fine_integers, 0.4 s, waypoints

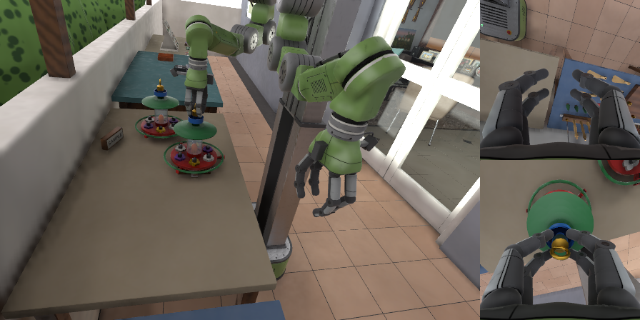R 344 132 234, -1 0 -100, -31 -95 1, 18, tips 18 -17 147, 18 17 146, -18 17 147, -18 -18 147. L 135 655 283, 0 0 -100, -21 98 0, 36, tips 18 26 147, 18 -26 147, -18 -26 147, -18 26 147. Base. Camera 404 1004 611, -23 -81 -54, -97 19 13
34408,13229,23391,30995,-4862,-124,1849,1836,-1708,14654,1842,1741,14649,-1842,1730,14687,-1842,-1758,14650,13463,65479,28334,-3263,31205,4,3616,1842,2617,14684,1842,-2599,14706,-1842,-2639,14660,-1842,2613,14687,0,0,0

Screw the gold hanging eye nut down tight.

34365,13187,23498,31300,2854,-97,1924,1800,-1732,14674,1842,1752,14645,-1842,1751,14635,-1842,-1736,14641,13454,65488,28337,-3260,31203,10,3617,1842,2610,14686,1842,-2646,14706,-1842,-2648,14655,-1842,2584,14678,-21,-4,1
